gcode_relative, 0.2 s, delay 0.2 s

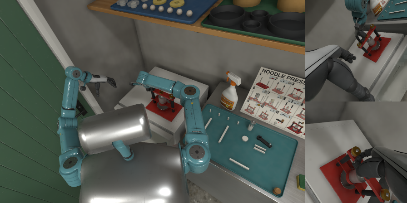R 594 -61 136, -16 7 -99, 91 -39 -17, 0, tips 33 78 94, 23 113 120, 5 40 64. L 551 197 271, 0 0 -100, -50 86 0, 96, tips 15 12 123, 21 -106 124, 4 -106 125. Base. Camera -199 -162 986, 65 8 -76, -5 -99 -15

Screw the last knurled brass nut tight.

T1 G91 G1 X6.9 Y8.1 Z0.3
T1 M100 (index) 1.7 -1.6 0.8
M100 (base) -0.2 0.2 0.1
